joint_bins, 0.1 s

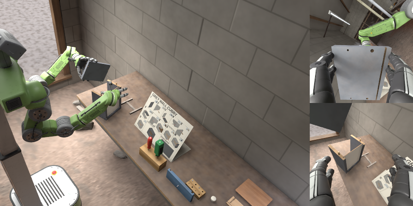R joints 20 -24 93 56 89 -114 65, 574 -167 1138, 56 62 -54, 81 -56 19, 126, tips 18 -80 143, 18 81 143, -18 81 143, -18 -80 143. L joints 6 -11 84 50 134 -118 13, 492 -8 1263, -2 -100 0, -50 1 -87, 123, tips 19 70 147, 18 -70 147, -18 -70 147, -18 69 147. Torso joints 724. Base. Camera -215 -1315 2340, 53 52 -67, 75 -66 8

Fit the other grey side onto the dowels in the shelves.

129 141 121 118 156 119 105 255 128 128 128 128 128 128 128 128 128 128 128 128 128 128 128 128 128 128 128 219 128 128 128 128 128 128 128 128 128 128 128 128 128 128 128 128
